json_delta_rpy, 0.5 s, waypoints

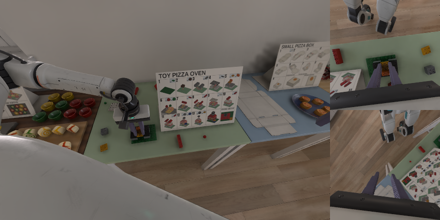R 399 -301 318, 0 0 -100, 46 89 0, 44. L 344 233 54, 0 0 -100, -49 87 0, 25. Base. Head 20 50. Camera 142 26 533, 61 22 -76, 34 -94 0

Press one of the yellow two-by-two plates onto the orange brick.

{"right": {"position": {"x": 0.7, "y": 0.2, "z": -0.4}, "rotation": {"roll": -0.1, "pitch": 0.2, "yaw": 0.0}}, "left": {"position": {"x": 1.0, "y": 0.3, "z": -5.3}, "rotation": {"roll": -0.1, "pitch": -0.1, "yaw": 0.1}, "grip": 0.10}, "base": {"forward": 0.1, "left": 0.0, "turn_left": 0.0}}
